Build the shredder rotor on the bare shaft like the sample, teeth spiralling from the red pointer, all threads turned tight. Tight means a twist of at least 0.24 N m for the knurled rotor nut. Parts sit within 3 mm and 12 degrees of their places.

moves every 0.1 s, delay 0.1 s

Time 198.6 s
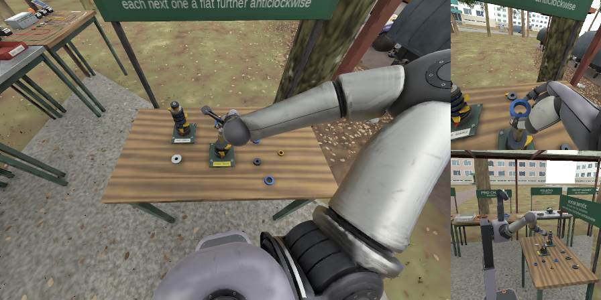C556 R493599348446575539558500581022t513515604i513563605m505537555r492536549e564529294 E489557

Re500501501
hold
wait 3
R498499499
hold
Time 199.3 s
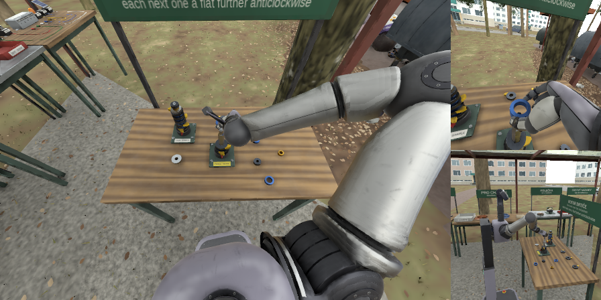C556 R494600349447575539559500581022t513515604i513563605m505537555r492536549e564529295 E489557

R498499499
hold
hold
R498505499
R498511499
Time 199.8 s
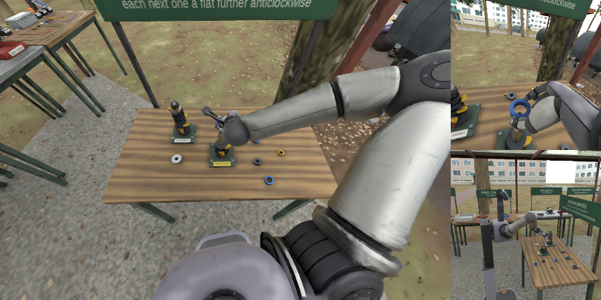C556 R493600349447575539559500581022t513515604i513563605m505537555r492536549e563529295 E489557

R498521500
R498527500
R499529500
R499526499
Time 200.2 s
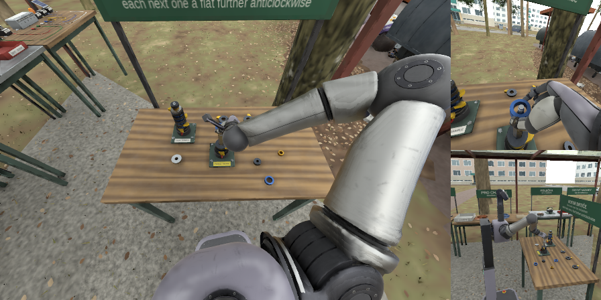C556 R493609349447575539559500581022t513515604i513563605m505537555r492536549e561533299 E489557

R499523499t501506500
R499520499t501504500i501496500
R499522499m500500501r500499501
R499525499i500496500
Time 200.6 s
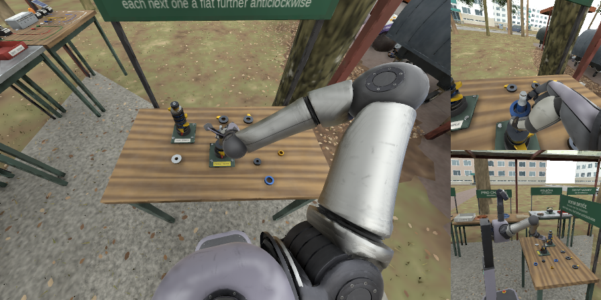C556 R493617349447575539559500581022t513515605i513563605m505537555r492535550e558538303 E489557

R499529499
R499530499
R499527499
R499522499m500500501
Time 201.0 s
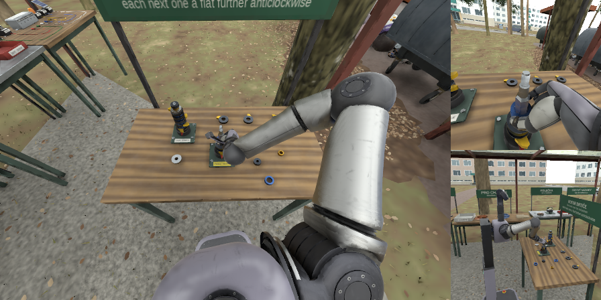C556 R493627349447575539559500581022t513515605i512563605m505537556r492535550e555544308 E489557

R499514499t500501500i500499500m500500501
Rt500499500i500501500m500500499
Rt500498500i500502500m500500499
Rt500496500i500504500
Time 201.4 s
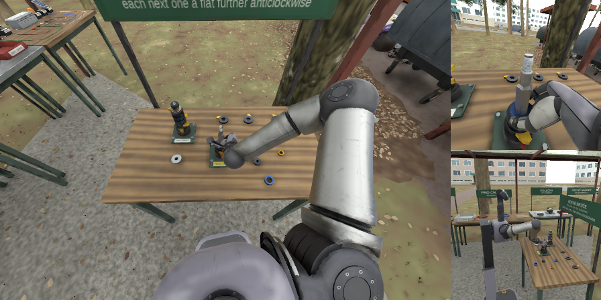C556 R493631349447575539559500581023t513514605i512564606m505537556r492535550e554547309 E489557

Rt500495500i500505500
Rt500491500i500511500m500500503r500499502
Rt500493500m500500505r500499504
Ri500504500m500500505
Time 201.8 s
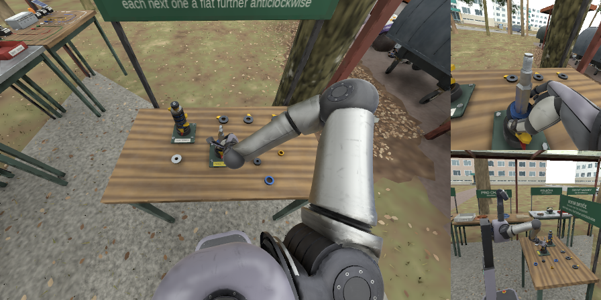C556 R493631349447575539559500581036t513507605i512574606m505536559r492534552e554547309 E489557

Rr500500503
Rm500500502
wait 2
R505492496
R512484493
